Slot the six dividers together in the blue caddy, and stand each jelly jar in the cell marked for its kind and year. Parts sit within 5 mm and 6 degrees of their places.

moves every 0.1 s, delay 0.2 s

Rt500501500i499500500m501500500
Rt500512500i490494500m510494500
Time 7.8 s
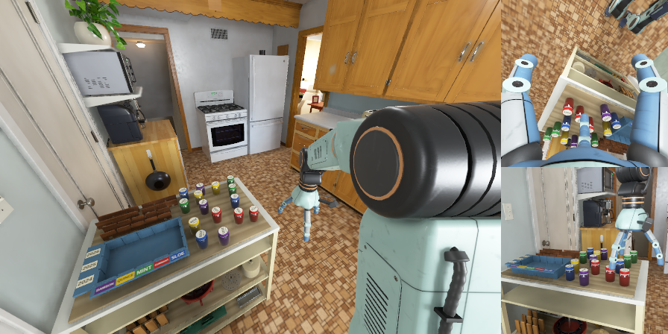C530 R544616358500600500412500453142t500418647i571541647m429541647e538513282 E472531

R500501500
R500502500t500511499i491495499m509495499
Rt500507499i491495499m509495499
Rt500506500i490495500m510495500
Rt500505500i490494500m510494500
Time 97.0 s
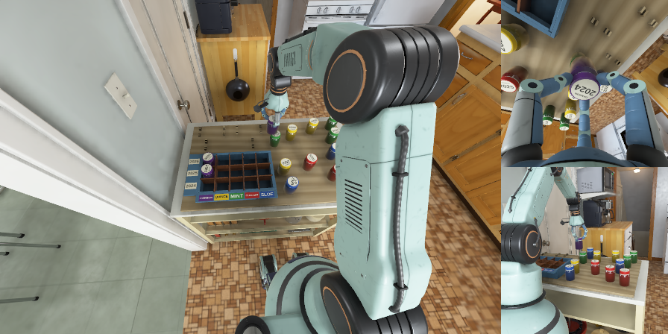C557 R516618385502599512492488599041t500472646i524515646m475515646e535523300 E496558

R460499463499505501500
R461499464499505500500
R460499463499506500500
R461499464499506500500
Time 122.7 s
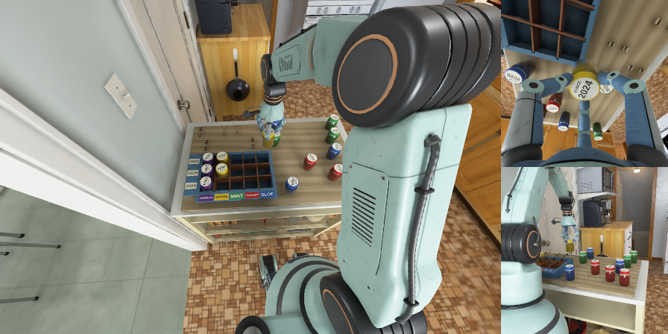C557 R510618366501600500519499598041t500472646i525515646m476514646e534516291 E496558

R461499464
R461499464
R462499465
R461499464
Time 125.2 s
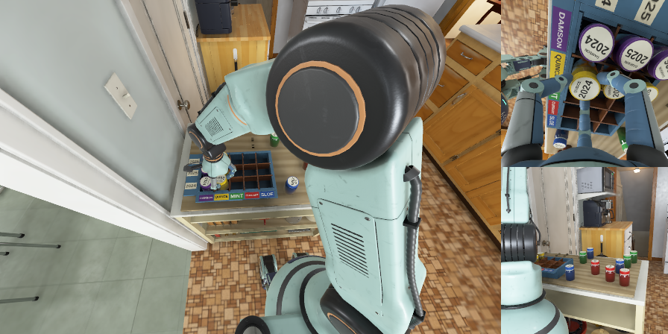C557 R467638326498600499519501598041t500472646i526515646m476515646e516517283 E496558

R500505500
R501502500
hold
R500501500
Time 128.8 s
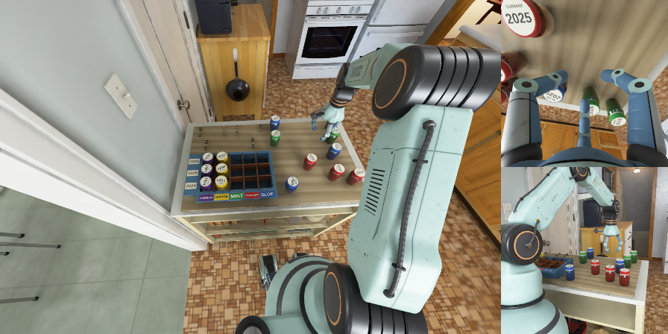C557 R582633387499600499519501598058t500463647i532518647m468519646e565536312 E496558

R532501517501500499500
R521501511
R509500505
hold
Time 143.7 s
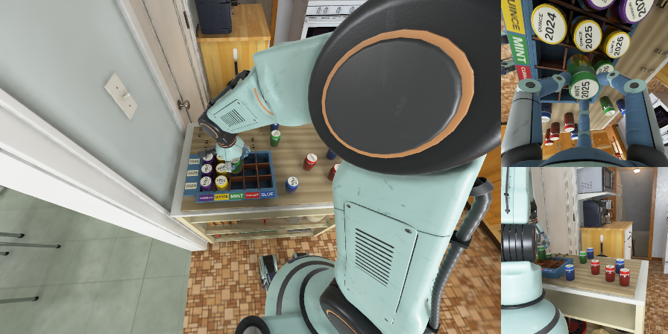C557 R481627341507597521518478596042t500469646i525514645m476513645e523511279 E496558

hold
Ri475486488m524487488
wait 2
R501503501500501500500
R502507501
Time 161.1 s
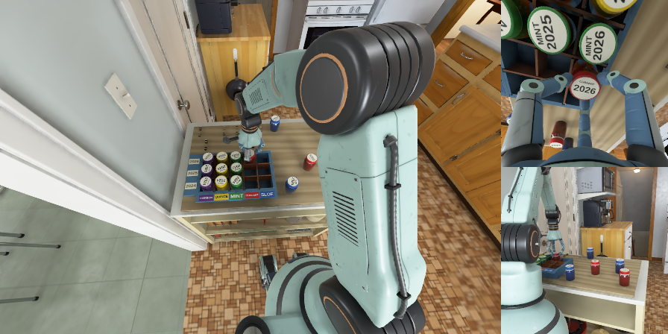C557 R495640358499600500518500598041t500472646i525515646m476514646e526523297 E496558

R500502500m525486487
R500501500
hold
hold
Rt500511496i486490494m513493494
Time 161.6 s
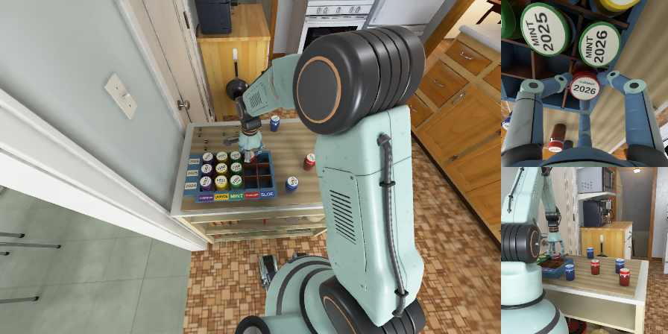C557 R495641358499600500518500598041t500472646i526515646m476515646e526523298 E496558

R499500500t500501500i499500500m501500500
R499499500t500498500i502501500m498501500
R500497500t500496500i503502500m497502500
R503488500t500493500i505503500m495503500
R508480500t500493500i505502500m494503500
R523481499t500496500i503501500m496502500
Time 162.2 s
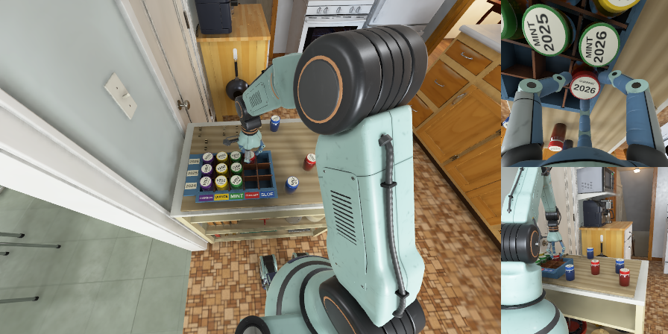C557 R495638358499600500518500598049t500467647i529517647m473517646e526522297 E496558

R539487499
R548494499
R551498498
R551500498m500500501
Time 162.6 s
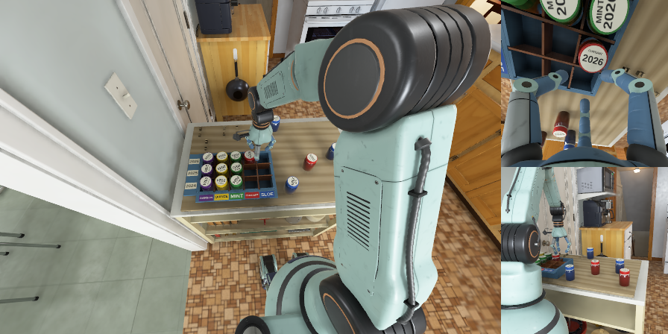C557 R510633357499600500518500598057t500463647i532518647m469519646e534517293 E496558

R551500499
R549500499
R550500498500501499500
R550500498
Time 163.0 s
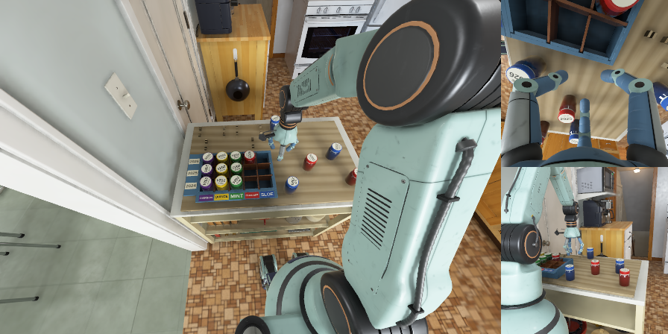C557 R532633357498600500518500598057t500463647i532518647m469519647e543515291 E496558

R549500498
R547500499
R543500499
R531500499
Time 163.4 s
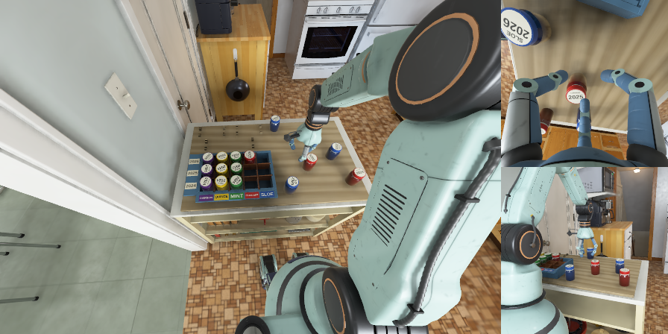C557 R551633356499600500519500598057t500463647i532518647m469519647e549514290 E496558

R519500499
R509500500
R503501500500500499500
hold
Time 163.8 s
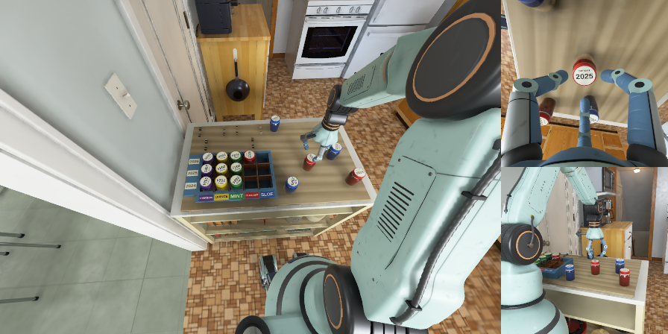C557 R563633356499600500519500598057t500463647i532518647m469519647e554514291 E496558

R499500500
hold
hold
hold
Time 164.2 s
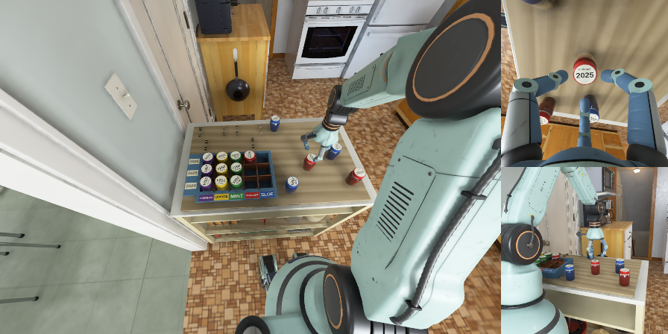C557 R563633356500600500519500598057t500463647i532518647m469519647e554514291 E496558

R499512500
R499524500t500505500i496498500m505497500
R499525500
R499519500t500505500i496498500m505497500
R500511500t500505500i496498500m505496500
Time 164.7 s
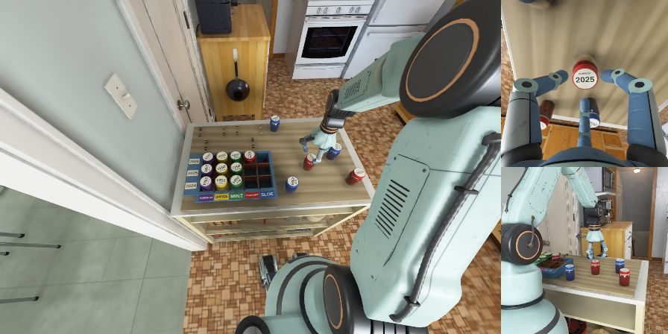C557 R563639356500600500519500598053t500466647i530517647m471518647e554517295 E496558

Rt500505500i496498500m505497500
R500500500t500501500i496498500m501499500
Rt500505498i494496498m507496497
Rt500513495i483490493m517490492
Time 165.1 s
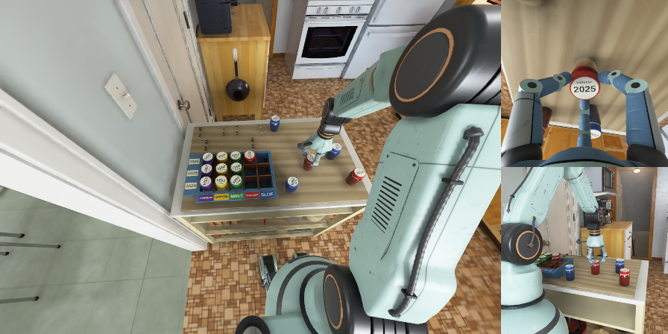C557 R563643356500600500519500598044t500470647i527516647m475515647e554518296 E496558

Rt500521491i475485486m526484485
R500497500t500522491i473485486m527484485
R500486500
R499471500
R496458499
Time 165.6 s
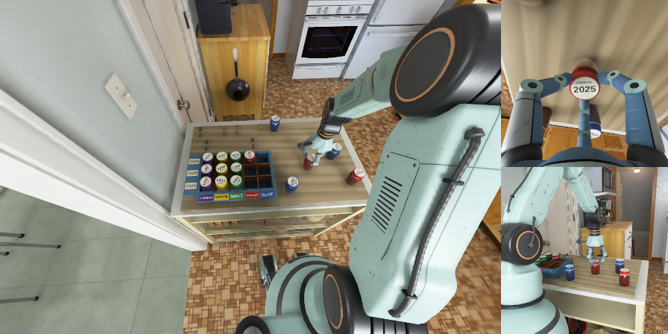C557 R563642356500600500519500598041t500472646i525515646m476514646e554518296 E496558

R490451499
R475458496
R460470493
R451484491
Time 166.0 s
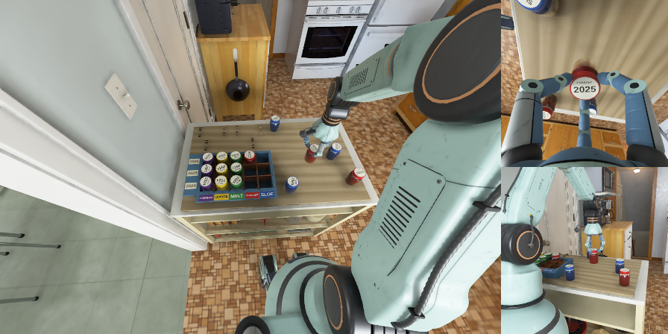C557 R557623355500600500519500598041t500472646i525515646m476514646e551510284 E496558

R447494490
R446499489
R445500490
R447500490
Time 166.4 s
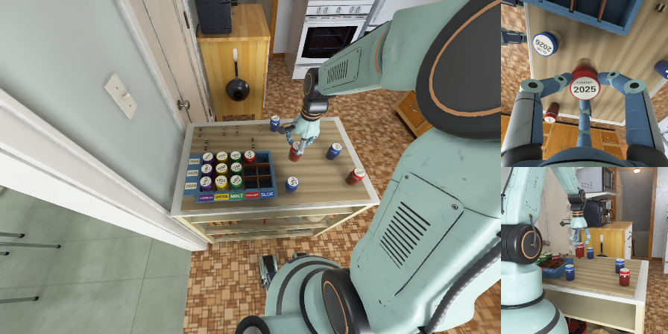C557 R535618351500600500519500598041t500472646i525515646m476514646e544508279 E496558

R445500489
R446501489
R447503490
R454510492
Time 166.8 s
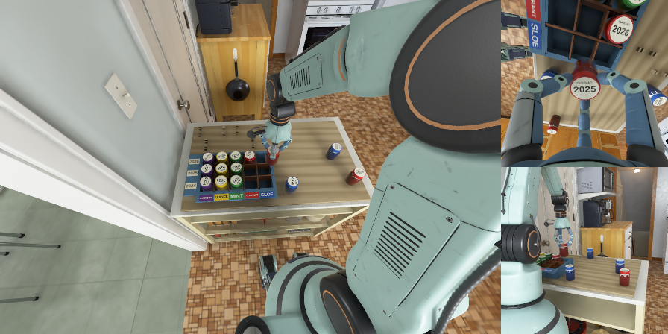C557 R512619346501600500519500598041t500472646i525515646m476514646e538508279 E496558

R462518493
R480519496
R494515499
R500508500
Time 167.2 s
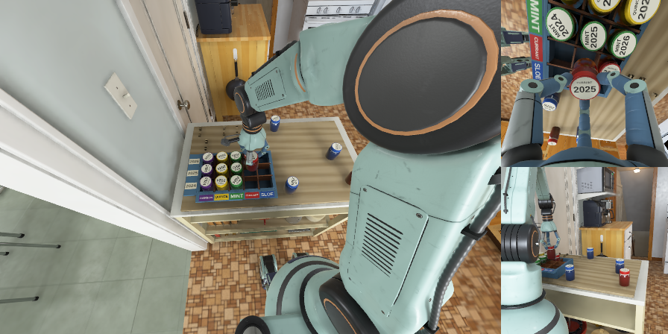C557 R496625343501600500519500598041t500472646i525515646m476514646e531511282 E496558

hold
hold
R500500500
hold
hold
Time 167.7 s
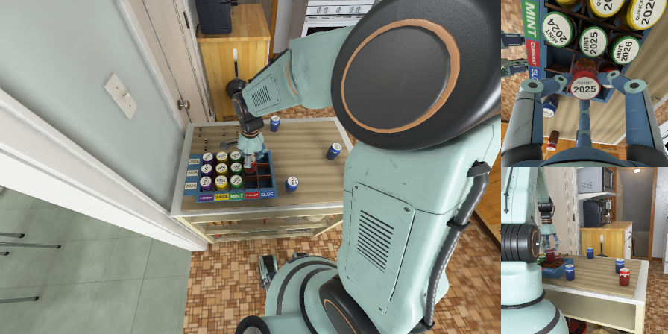C557 R496627343500600500519500598041t500472646i525515646m476514646e530512284 E496558

hold
R501502500i474484486m526486486
R502505500499500500500
R501509500
R500512501
R500517500
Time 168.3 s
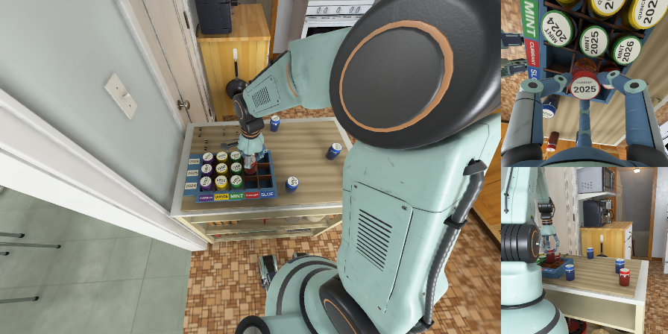C557 R496629343500600499519501598041t500472646i526515646m476514646e530513285 E496558

R500520500
R500519500
R500515500
R500510499
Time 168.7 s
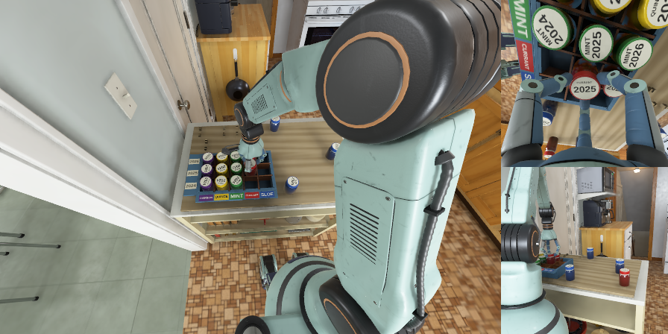C557 R496637343500600499519501598041t500472646i526514646m476514646e528516289 E496558

R500506500
hold
hold
Rt500516494i480488491m520489491
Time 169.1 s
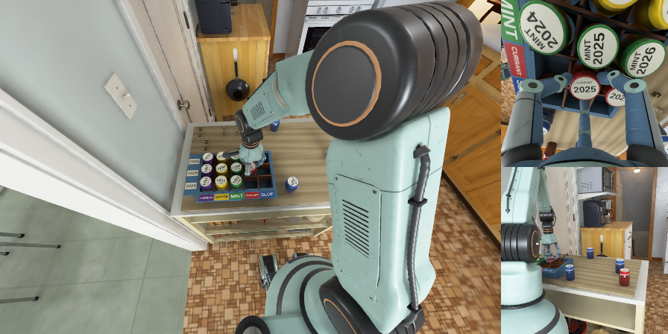C557 R496641343500600499519501598041t500472646i526514646m476514646e527517291 E496558

R500500500t500506499i493496498m507496498
Rt500499500i501500500m499500500
R501497500t500497500i503501500m497502500
R504487500t500495500i504502500m496502500
R510478499t500494500i505503500m493504500
R528480498i504503500m495503500
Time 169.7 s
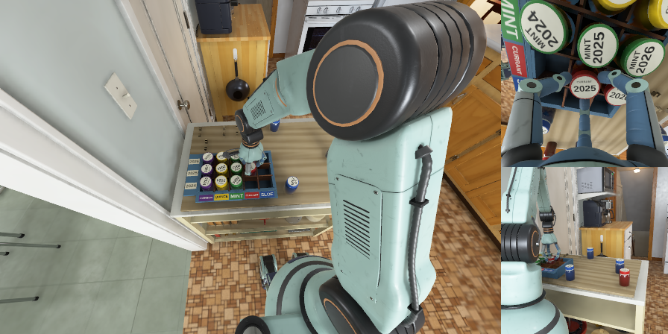C557 R497639343500600499519501598048t500468646i529516647m474516646e528516289 E496558

R546487498i502502500
R553494498i500501500m499500500
R555498497i499500500
R555500497
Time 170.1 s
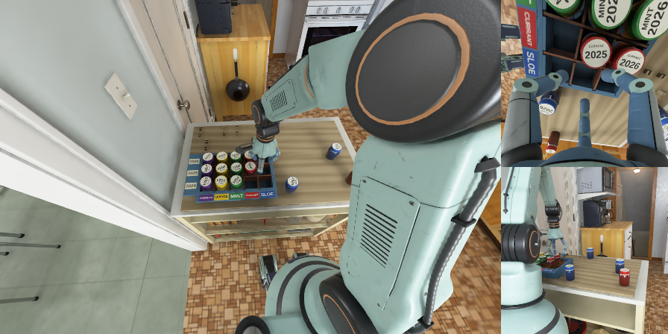C557 R514632342499600499519501598057t500464647i532519647m469518647e537511284 E496558

R556500498
R556500497
R555500497
R555500497
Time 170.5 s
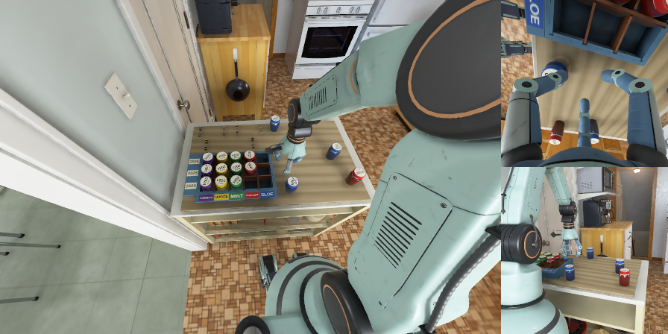C557 R538632341499600499519501598057t500464647i532518647m469518647e545508281 E496558

R555500497
R555500497
R555501498
R555501498
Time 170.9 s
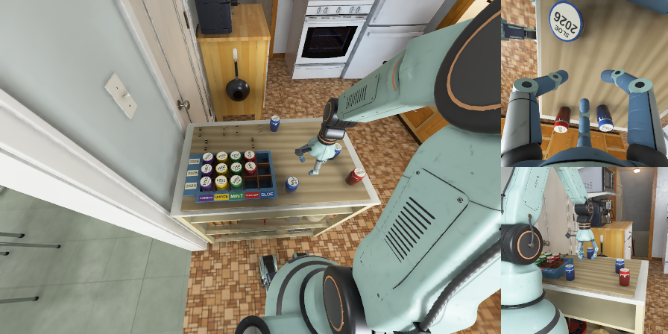C557 R562632340499600499519501598057t500464647i532518647m469518647e553508280 E496558

R556500498
R555500497
R555500497
R552500498
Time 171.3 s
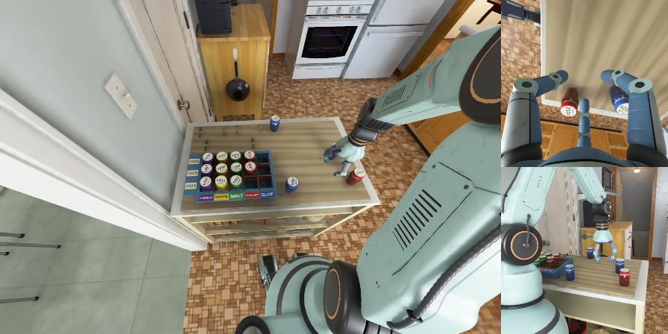C557 R586632339499600499519501598057t500464647i532518647m469518647e561510282 E496558

R548501498
R537500498501500499500
R524500499
R511500500
